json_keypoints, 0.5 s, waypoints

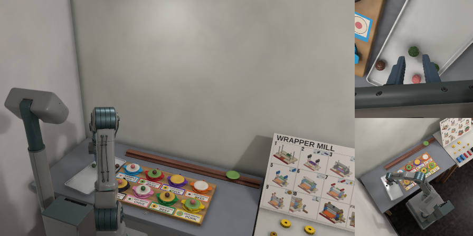R 432 265 65, 0 0 -100, -50 86 0, 30. Base. Camera -743 -559 1071, 84 29 -46, 34 -94 3
{"arm": {"points": [432.2, 265.1, 185.3, 444.7, 243.4, 65.3, 419.5, 286.7, 65.3]}, "base": [0.0, 0.0, 0.000]}

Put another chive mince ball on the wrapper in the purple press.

{"arm": {"points": [431.8, 264.7, 143.2, 444.3, 243.0, 23.2, 419.1, 286.3, 23.1]}}
